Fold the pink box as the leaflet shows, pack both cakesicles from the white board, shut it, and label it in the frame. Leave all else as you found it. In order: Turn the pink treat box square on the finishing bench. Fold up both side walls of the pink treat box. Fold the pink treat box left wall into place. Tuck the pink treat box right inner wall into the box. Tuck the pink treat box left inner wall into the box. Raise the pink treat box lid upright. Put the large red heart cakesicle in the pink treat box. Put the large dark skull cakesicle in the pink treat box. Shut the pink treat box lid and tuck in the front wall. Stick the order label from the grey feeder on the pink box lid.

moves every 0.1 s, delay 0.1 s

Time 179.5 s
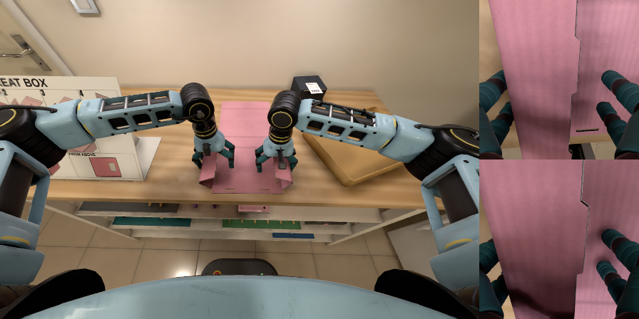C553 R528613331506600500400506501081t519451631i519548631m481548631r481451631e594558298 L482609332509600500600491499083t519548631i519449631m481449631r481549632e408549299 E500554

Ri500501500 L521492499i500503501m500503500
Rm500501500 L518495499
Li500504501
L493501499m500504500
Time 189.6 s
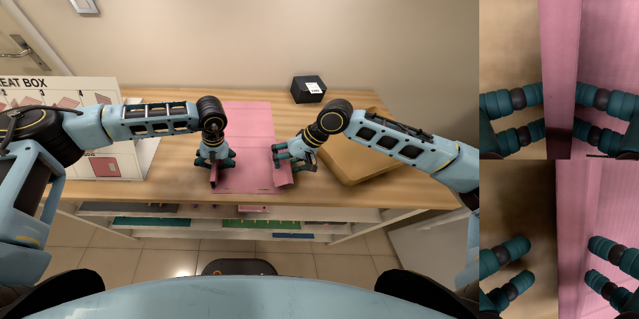C553 R535614331468595500405468501045t519471614i519532615m481532616r481470614e611561282 L479617332494600501600506499010t519514606i519488606m481488605r481514607e412552301 E500554

R493504499500501488500t500501500i500494498m500494498r500504500
R494503499500501487500i500493498m500493498
R494502499500501486500t500503499i500491495m500491495r500505498
R494502499500500485500
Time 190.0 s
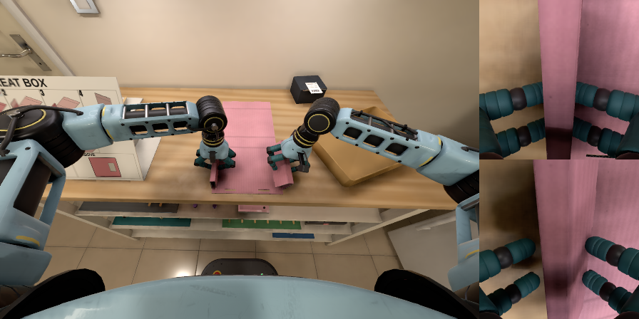C553 R534615330481598500402481502038t519473612i519527614m481527614r481475612e606561287 L479617332494600501600506499010t519514606i519488606m481488605r481514607e412551301 E500554

R494501499500500485500r500502498e478495521
R494501499500500485500t500502498i500497498m500497498r500502498e478494520
R495501499500500486500t500503497i500497497m500497497r500503497 Lm500512494r500485486
R496502499500500486500t500505497i500495497m500495497r500506497
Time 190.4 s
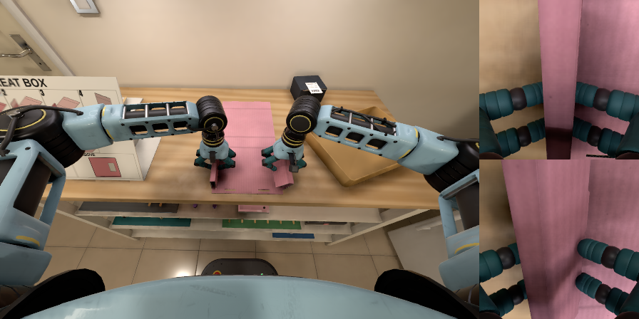C553 R532616330499600500400499502029t519477610i519522610m481522610r481478610e599559294 L479617332494600501600506499010t519514606i519488606m481488605r481514607e412551301 E500554

R496502500500500487500t500505498i500495497m500495497r500506497
R496502500500500491500
R496502499500499495500t500504499i500495498m500495498r500505498
R497503499500500497500m500495498r500506498
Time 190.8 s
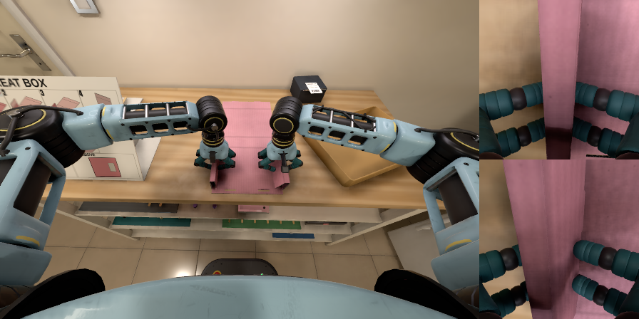C553 R531617330512599500401512502022t519480608i519518607m481519607r481481608e593559298 L479617332494600501600506499010t519514606i519488606m481488606r481513606e412552301 E500554

R497504499t500504498i500496498m500495498r500507497
R498504499500500500500t500504498i500495498m500495498
R499503499500500503500t500505498m500495498r500507496
R499503499500500504500i500495498m500494498r500508496
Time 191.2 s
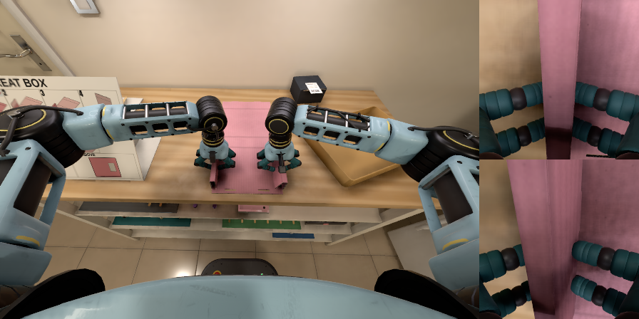C553 R531617331513599500401513502019t519481607i519517606m481517607r481482607e593559298 L479617332494600500600506499010t519514606i519488606m481488606r481513606e412552302 E500554

R500503499500500505500
R500503499500500505500t500505498i500495497m500494497r500508496
R500502499500499505500
Ri500494497m500494496
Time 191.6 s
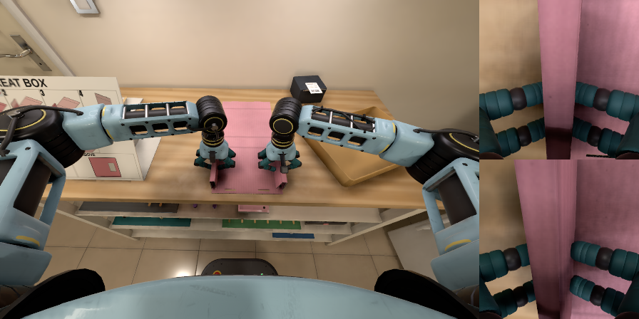C553 R531617331508600500400508502015t519484607i519515606m481515607r481484606e595560296 L479617332494600500600506499010t519513606i519488606m481488606r481513606e412552302 E500554

Rt500506497i500492497m500492496r500509497
R498501499500500501500t500506497i500492497m500491496r500509497
Rt500506497i500492496r500509497
Ri500491495m500491495r500510496
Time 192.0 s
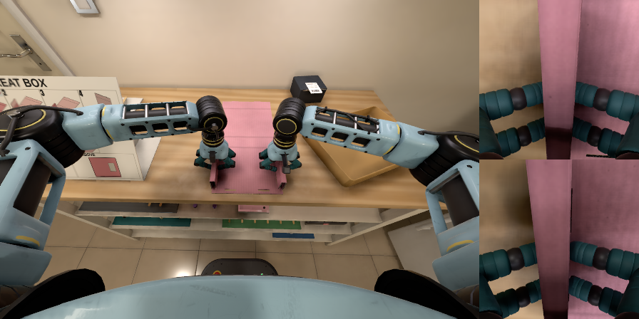C553 R531617331506600500400506502011t519486606i519513606m481513607r481487606e596560296 L479617332494600500600506499010t519513606i519488606m481488606r481513606e412552302 E500554

Rt500506496m500490493r500510495
Rt500503498i500495497m500495497r500505498
R499500499500500502500t500500499i500501500m500501500r500500499
R499499499500500503500t500498500i500502500m500502500r500498500
R499498499t500496500i500504500m500504500r500496500
R500497499500500503500t500493501i500508501m500508501r500493502
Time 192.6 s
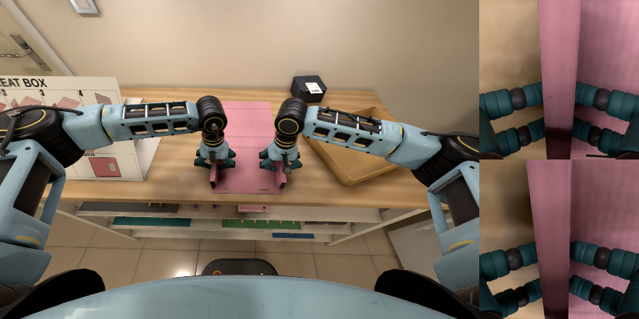C553 R531617330503600500400503502016t519483607i519515607m481516607r481484606e597560295 L479617331494600500600506499010t519514606i519488606m481488606r481513606e412551301 E500554

R500497499500500503500t500492502i500509502m500508502r500491503
R501487500m500507502
R501471499r500496502
R501455499t500499501i500502501
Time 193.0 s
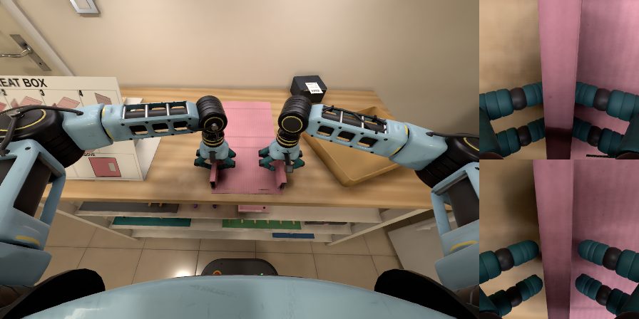C553 R531613330501600500400501502031t519476609i519523609m481524609r481476609e598559294 L479617331494600500600506499010t519514606i519488606m481488606r481513606e412551301 E500554

R501447499 Li500512493m500512494r500484485
R501454500
R501471500
R501488499499500500500
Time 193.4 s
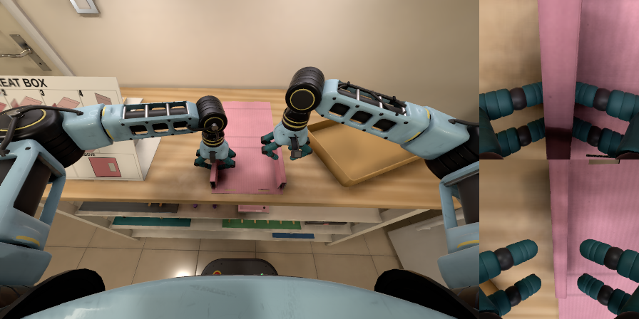C553 R532598330500600501400500502033t519475609i519524609m481525609r481475609e599553295 L479617332494600500600506499010t519514606i519488606m481488606r481513606e412551301 E500554

hold
R500499499
hold
hold
hold
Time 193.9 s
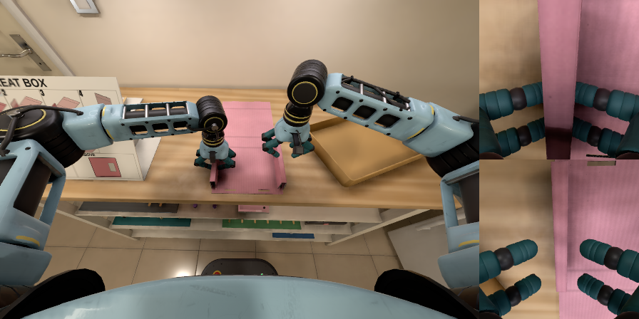C553 R532597330500600500400500502033t519475610i519524609m481525609r481475609e599553295 L479617331494600500600506499010t519514606i519488606m481488606r481513606e412551301 E500554

Rt500498503i500502503m500502503r500498503
Rt500489512i500511512m500511512r500489512
Rt500476519i500526520m500526520r500474520
Rt500469517i500535518m500534518r500466518
Rt500472509i500529510m500529510r500471510
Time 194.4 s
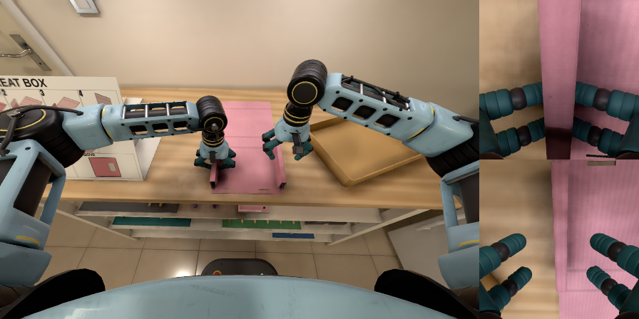C553 R532597330500600500400500502080t519451629i519547628m481548628r481452628e599553295 L479617331494600500600506499010t519514606i519488606m481488606r481513606e412551301 E500554

Ri500516504m500515504r500485504
Rt500492500i500508500m500509500r500492500
Ri500504500r500496500
Rt500499500
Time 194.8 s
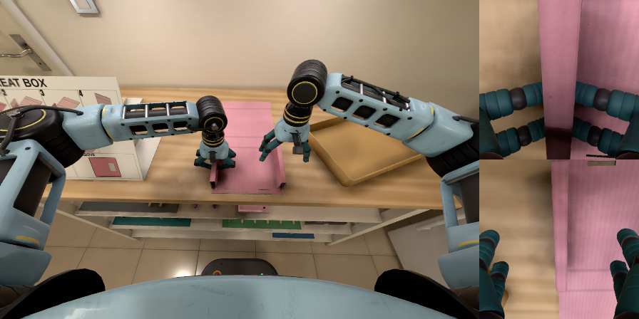C553 R532597330500600500400500502112t519434631i519565631m481565631r481435631e599553295 L479617331494600500600506499010t519514606i519488606m481488606r481513606e412551301 E500554

R506496502500501501500t500512500i500488500m500488500r500512500 L500501501500500500500
R516490506500503502500i500488500m500488500r500512500e510493493 L500501505500500501500
R527484509500512508500t500511500i500489500m500489500r500511500 L500500508500500503500e509496504
R532482511499527516500t500511499i500490499m500490499r500510499 L501499510500501504500
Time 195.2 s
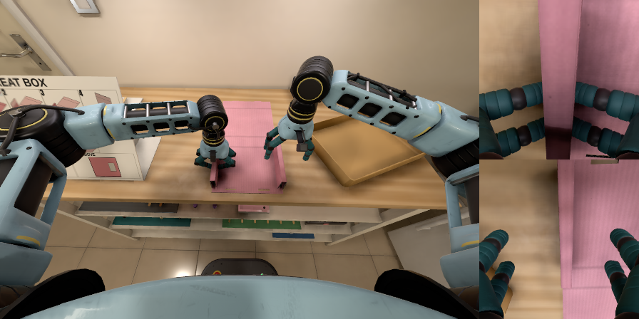C553 R536594332497600500400497506092t519446631i519554632m481555631r481446631e602551293 L479617333493600500600507499010t519514606i519488606m481487606r481513606e414551302 E500554

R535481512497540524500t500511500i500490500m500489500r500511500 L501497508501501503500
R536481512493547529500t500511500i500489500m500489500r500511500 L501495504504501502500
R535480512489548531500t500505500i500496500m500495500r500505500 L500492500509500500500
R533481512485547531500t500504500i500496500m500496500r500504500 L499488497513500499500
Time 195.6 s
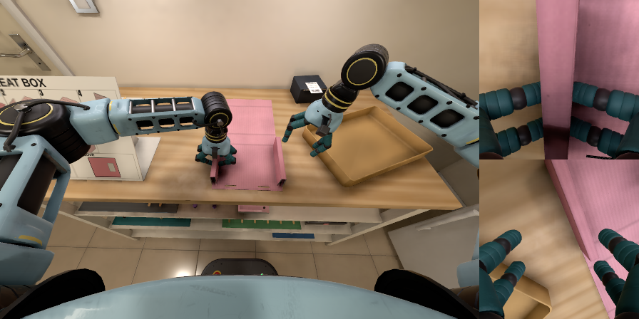C553 R547588336467594502421471554069t519458631i519544632m481544631r481457631e614552279 L479616335489599504599511498010t519513606i519487607m481487607r481513606e415549302 E500554

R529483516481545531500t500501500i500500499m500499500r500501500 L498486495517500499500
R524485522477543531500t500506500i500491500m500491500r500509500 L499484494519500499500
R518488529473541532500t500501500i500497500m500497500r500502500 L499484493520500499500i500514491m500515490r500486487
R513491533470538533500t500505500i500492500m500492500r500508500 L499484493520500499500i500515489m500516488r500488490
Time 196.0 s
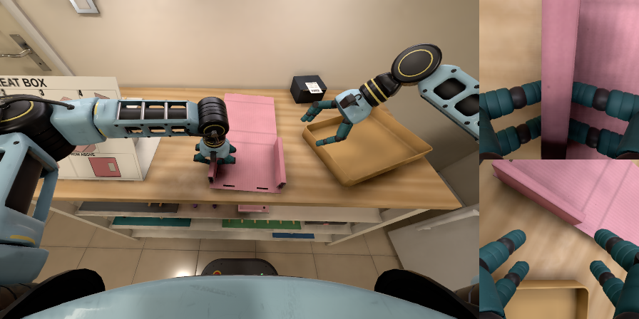C553 R555582344437577505471471591061t519462631i519539631m481538631r481462631e619553272 L479611334490596525600510501010t519513606i519486609m481485610r481510603e411546301 E500554

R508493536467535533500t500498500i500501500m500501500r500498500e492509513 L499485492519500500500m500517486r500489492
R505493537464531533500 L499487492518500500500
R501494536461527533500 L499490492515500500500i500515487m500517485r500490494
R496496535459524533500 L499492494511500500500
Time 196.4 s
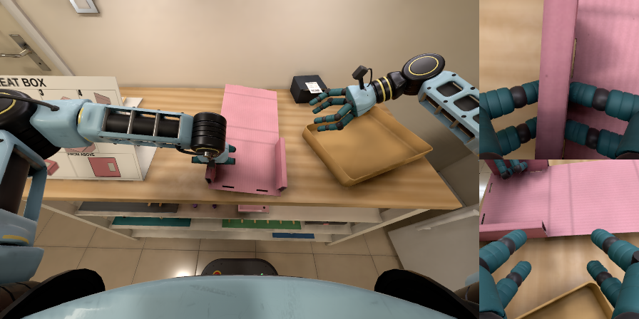C553 R557579356414550507513510599062t519461631i519539631m481539631r481461631e615557277 L479606332490589545600509503010t519512606i519486609m481485610r481510603e409543300 E500554

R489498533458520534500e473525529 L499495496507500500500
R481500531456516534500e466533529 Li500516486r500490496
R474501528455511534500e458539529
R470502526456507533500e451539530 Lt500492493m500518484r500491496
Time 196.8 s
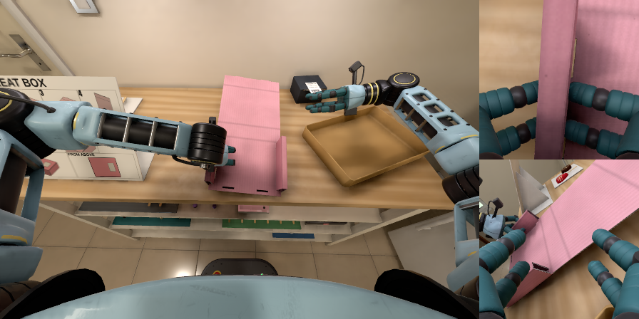C553 R553578368402517508517564575063t519460631i519540631m481539631r481460631e605566286 L479605331491586550600509503010t519513606i519486609m481485610r481511603e409543300 E500554

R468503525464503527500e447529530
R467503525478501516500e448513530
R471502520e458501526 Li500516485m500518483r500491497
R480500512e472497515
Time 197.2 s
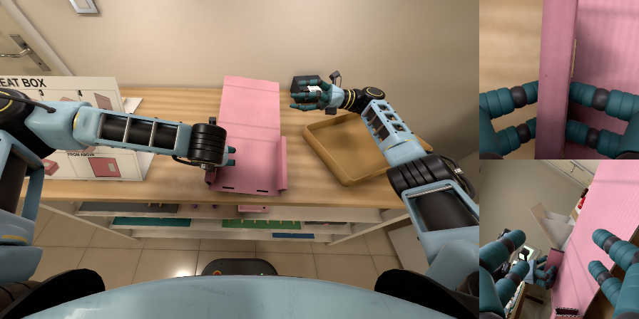C553 R544578377401496509501587550063t519460631i519540631m481539631r481460631e589573295 L479605331491586549600509503010t519513606i519486609m481485610r481511603e409543299 E500554

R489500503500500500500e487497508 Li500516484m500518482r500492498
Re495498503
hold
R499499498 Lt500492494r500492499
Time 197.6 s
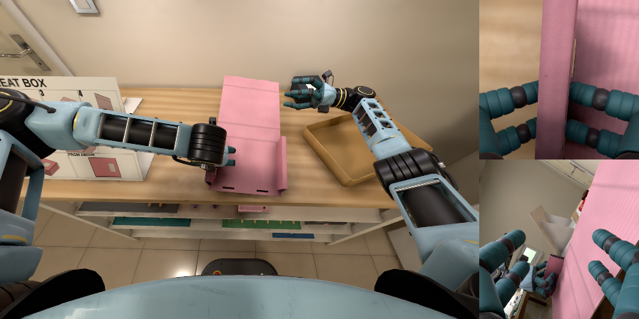C553 R541579378401496509501587550063t519460631i519540631m481539631r481460631e586573297 L479605331491586549600509503010t519513606i519487609m481486610r481511603e409543300 E500554

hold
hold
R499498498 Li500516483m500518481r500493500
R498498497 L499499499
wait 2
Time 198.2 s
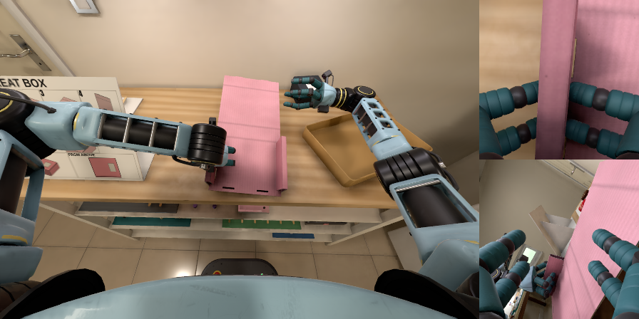C553 R541578378401496509501587550063t519460631i519540631m481539631r481460631e586573297 L479605331491586549600509503010t519513606i519487609m481486609r481511604e409543299 E500554

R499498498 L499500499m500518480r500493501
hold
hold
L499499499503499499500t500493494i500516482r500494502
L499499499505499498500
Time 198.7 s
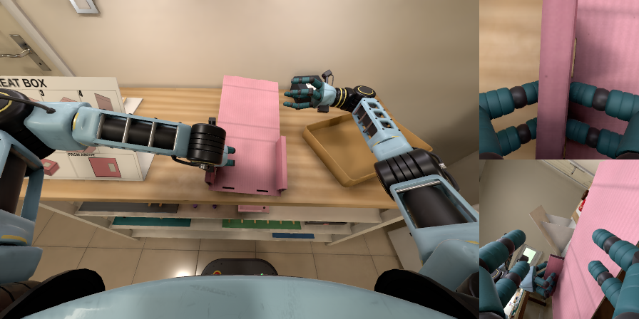C553 R541578378401496509501587550063t519460631i519540631m481539631r481460631e586573297 L478605331491586550600509503010t519513606i519487609m481486609r481511604e408543299 E500554

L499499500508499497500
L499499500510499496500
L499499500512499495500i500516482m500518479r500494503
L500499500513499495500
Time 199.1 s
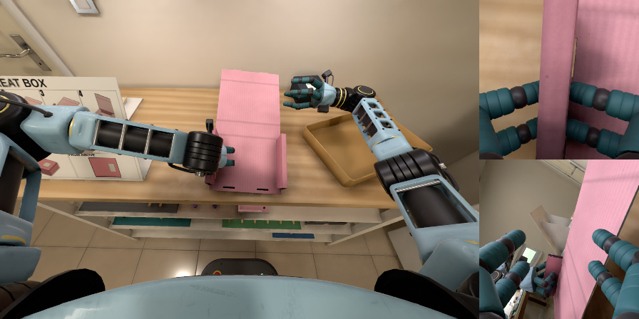C553 R541578378401496509501587550063t519460631i519540631m481539631r481460631e586573297 L478605332495581558600503505010t519513606i519487608m481486609r481511604e407544298 E500554

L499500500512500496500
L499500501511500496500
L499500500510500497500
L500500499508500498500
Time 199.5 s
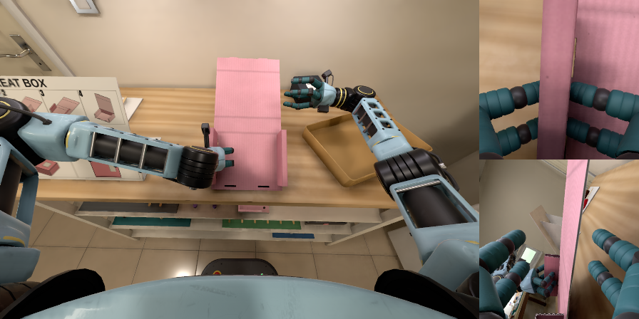C553 R541578378401496509501587550063t519460631i519540631m481539631r481460631e587573297 L478605332499572569600497505010t519513606i519487608m481486609r481512605e405546297 E500554

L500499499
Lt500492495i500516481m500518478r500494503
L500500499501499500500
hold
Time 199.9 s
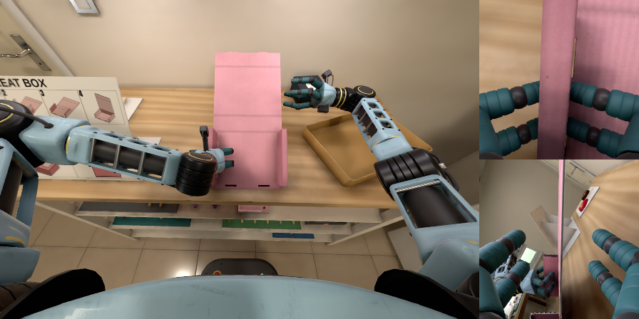C553 R541578378401496509501587550063t519460631i519540631m481539631r481460631e586573297 L479604332500571571600496505010t519513606i519487608m481486608r481512605e405546297 E500554

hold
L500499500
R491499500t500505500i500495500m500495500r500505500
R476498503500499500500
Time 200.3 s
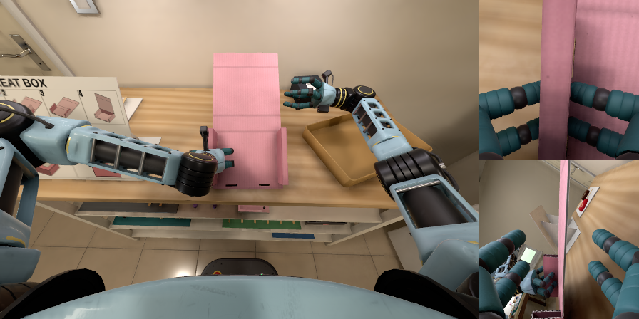C553 R540578378401496509501587550061t519461631i519539631m481538631r481461631e586573297 L479604332500571571600496505010t519513606i519487608m481487608r481512606e405546298 E500554

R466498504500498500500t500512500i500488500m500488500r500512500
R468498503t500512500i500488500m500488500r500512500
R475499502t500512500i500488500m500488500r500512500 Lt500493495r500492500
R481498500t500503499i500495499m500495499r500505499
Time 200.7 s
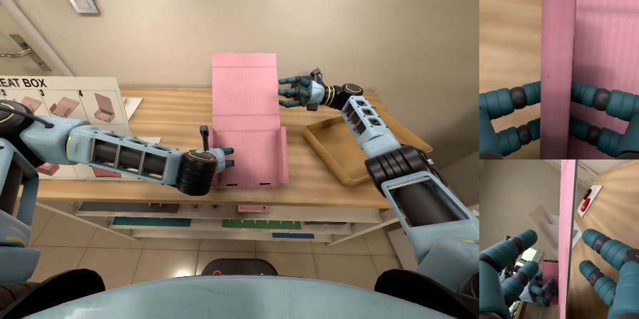C553 R530578380400496507500587550035t519475631i519527632m481526632r481473632e582573299 L479604332500571571600495505010t519513606i519487607m481487607r481513607e405546297 E500554

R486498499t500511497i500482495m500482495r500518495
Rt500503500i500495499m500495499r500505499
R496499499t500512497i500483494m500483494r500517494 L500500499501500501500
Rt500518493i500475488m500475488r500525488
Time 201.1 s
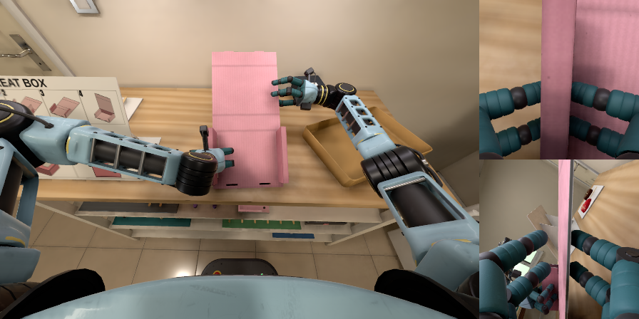C553 R527577380400496507500587550009t519486629i519512628m481511628r481489627e581574299 L479604332500571571600495505010t519513606i519487607m481487607r481513607e405546297 E500554

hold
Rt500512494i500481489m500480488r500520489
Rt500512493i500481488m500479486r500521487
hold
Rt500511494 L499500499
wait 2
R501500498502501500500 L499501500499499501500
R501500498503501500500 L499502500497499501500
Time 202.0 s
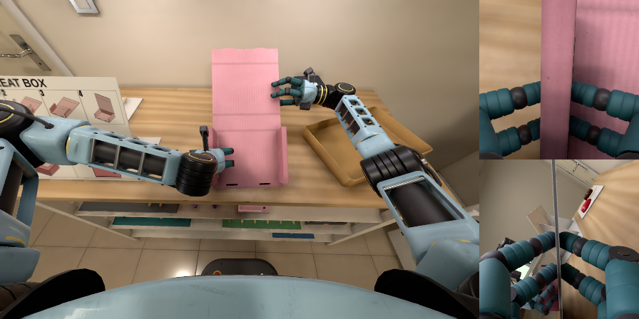C553 R526578380400496507500587550000t519492626i519505625m481506626r481493626e580574299 L479604333500571571600495505010t519513606i519488607m481487607r481513607e405546297 E500554

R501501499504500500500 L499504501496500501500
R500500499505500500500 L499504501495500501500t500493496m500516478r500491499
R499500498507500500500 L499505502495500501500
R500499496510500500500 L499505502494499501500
